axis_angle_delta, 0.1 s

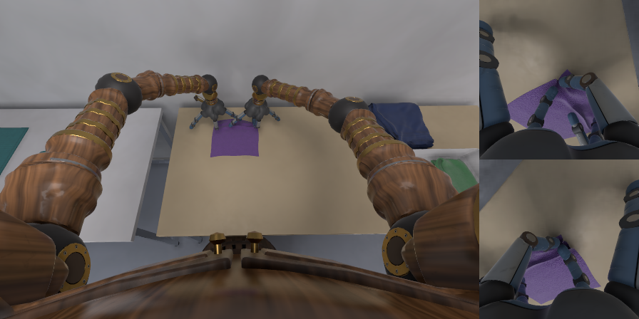R 800 -110 815, 2 3 -100, -99 -15 -3, 0, tips 0 -12 174, 140 0 163, 0 8 172, -139 0 163. L 800 110 816, -1 -2 -100, 99 16 -1, 11, tips 0 13 176, 140 0 163, 0 -17 177, -139 0 163. Base. Camera 104 -2 1703, 46 -1 -89, -3 -100 0

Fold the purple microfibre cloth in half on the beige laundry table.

right position: -0.3 -0.1 0.0; rotation: -0.22 0.96 -0.17 0.1; gripper: 0.0; thumb: 0.0 0.4 -0.2; index: -0.8 0.0 0.6; middle: 0.0 -0.6 -0.4; ring: 0.8 0.0 0.6
left position: -0.4 0.0 -0.1; rotation: -0.14 0.96 -0.25 0.1; gripper: 0.8; thumb: 0.0 -0.3 0.1; index: 0.4 0.0 -0.4; middle: 0.0 0.3 -0.1; ring: -0.5 0.0 -0.4
base: 0.0 0.0 0.0
